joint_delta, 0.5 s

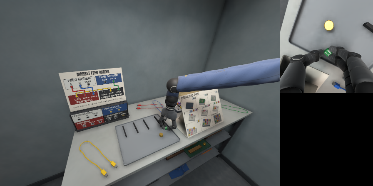R joints 113 33 -117 115 -69 11 114, 684 -136 26, 0 0 -100, 55 83 0, 14, tips 0 -20 176, 15 17 178, -15 18 178. Torso joints 550. Base. Camera 147 6 595, 88 11 -46, 12 -99 0

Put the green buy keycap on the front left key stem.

R521495514489485531483486t500505499i500496499m500496499 B500500500
